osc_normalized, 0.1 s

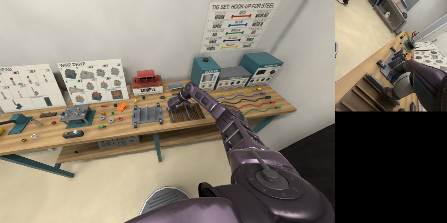R 565 -216 74, 14 -2 -99, 16 99 0, 16, tips 13 25 104, 20 54 105, 5 53 105, -8 34 55, -18 33 50. Base. Head -19 50. Camera 124 -29 637, 61 -21 -77, -33 -94 0

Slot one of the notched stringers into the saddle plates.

[0.002, 0.000, -0.005, 0.000, 0.000, 0.000, 0.61, 0.000, 0.000, 0.000, 0.000, 0.000, 0.000, 0.000, 0.000, 0.000, 0.000, 0.000, 0.000, 0.000, 0.000, 0.000, 0.000, 0.000, 0.000, 0.000, 0.000]
